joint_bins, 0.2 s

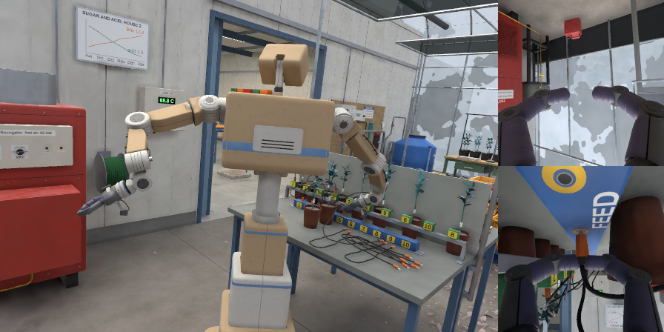R joints 18 50 -38 35 -32 42 -64, 399 -488 77, 67 46 -58, -53 85 5, 0, tips 0 -8 126, 0 8 127. L joints -48 67 -100 88 70 -74 78, -277 682 210, -18 84 -51, -98 -21 0, 25, tips 0 21 130, 0 -20 131. Torso joints 678. Base. Camera -1373 183 625, 98 -6 -18, -4 -99 9

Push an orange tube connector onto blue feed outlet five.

135 123 116 114 133 137 129 0 128 128 129 128 128 129 128 128 127 128 130 127 126 50 128 128 128 128 128 128 128 128 128 128
